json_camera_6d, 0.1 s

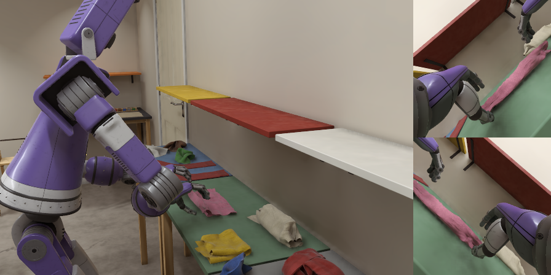R -27 241 1466, 71 60 38, 54 -80 25, 53, tips 15 11 124, 21 79 125, 4 80 125, -12 80 122. L -98 198 1674, 71 60 37, -69 70 18, 63, tips 15 -4 124, 21 -82 126, 4 -82 126, -13 -83 121. Base. Camera 605, -2 -98 -22
{"right": {"position": [-0.027, 0.241, 1.466], "rotation": [-0.452, -0.030, 0.891, 0.543, -0.802, 0.248], "gripper": 0.053, "thumb": [0.015, 0.011, 0.124], "index": [0.021, 0.079, 0.125], "middle": [0.004, 0.080, 0.125], "ring": [-0.012, 0.080, 0.122]}, "left": {"position": [-0.098, 0.198, 1.674], "rotation": [0.149, 0.381, -0.912, -0.688, 0.703, 0.181], "gripper": 0.063, "thumb": [0.015, -0.004, 0.124], "index": [0.021, -0.082, 0.126], "middle": [0.004, -0.082, 0.126], "ring": [-0.013, -0.083, 0.121]}, "base": [0.000, 0.000, 0.000]}

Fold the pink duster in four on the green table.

{"right": {"position": [-0.026, 0.231, 1.450], "rotation": [-0.467, -0.033, 0.884, 0.590, -0.756, 0.283], "gripper": 0.050, "thumb": [0.015, 0.013, 0.124], "index": [0.021, 0.078, 0.125], "middle": [0.004, 0.080, 0.125], "ring": [-0.012, 0.080, 0.122]}, "left": {"position": [-0.097, 0.185, 1.667], "rotation": [0.052, 0.422, -0.905, -0.755, 0.610, 0.241], "gripper": 0.058, "thumb": [0.015, -0.010, 0.124], "index": [0.021, -0.082, 0.125], "middle": [0.004, -0.082, 0.126], "ring": [-0.013, -0.082, 0.122]}, "base": [0.000, 0.000, 0.000]}
